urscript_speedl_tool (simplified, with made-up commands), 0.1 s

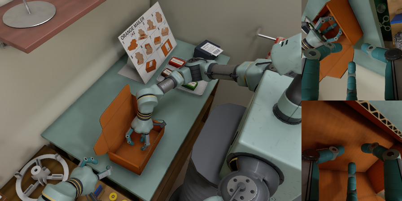R -57 910 517, -16 94 -30, -43 -34 -84, 40, tips 0 -24 144, 26 15 147, -26 15 147. L -187 789 342, 28 69 66, -31 72 -62, 44, tips 0 30 146, 26 -15 146, -26 -15 146. Base. Camera 933, 0 76 64, 100 1 0

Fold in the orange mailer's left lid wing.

right: speedl(in_tool([0.000, 0.000, 0.000, 0.00, 0.00, 0.00]), a=5)
right: rq_move(175)
right: set_thumb([0.000, -0.010, 0.005])
right: set_index([0.000, 0.000, 0.000])
right: set_middle([0.000, 0.000, 0.000])
left: speedl(in_tool([0.000, 0.000, 0.000, 0.00, 0.00, 0.00]), a=5)
left: rq_move(177)
left: set_thumb([0.000, 0.000, 0.000])
left: set_index([0.000, 0.000, 0.000])
left: set_middle([0.000, 0.000, 0.000])
set_base([0.000, 0.000, 0.00])
